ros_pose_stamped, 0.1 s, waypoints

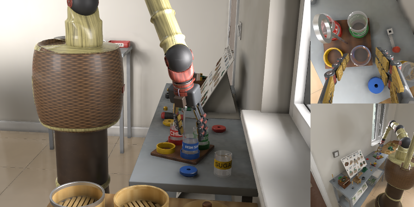R 498 -480 105, 16 30 -94, 90 -44 1, 66. Camera 472 -1832 603, -7 96 -29, 100 7 1
pose: {position: {x: 0.4976, y: -0.4800, z: 0.1050}, orientation: {x: -0.836, y: -0.520, z: -0.151, w: 0.087}}
gripper: {position: 0.0665}

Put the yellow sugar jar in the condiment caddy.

pose: {position: {x: 0.5090, y: -0.4970, z: 0.1229}, orientation: {x: -0.898, y: -0.396, z: -0.179, w: 0.075}}
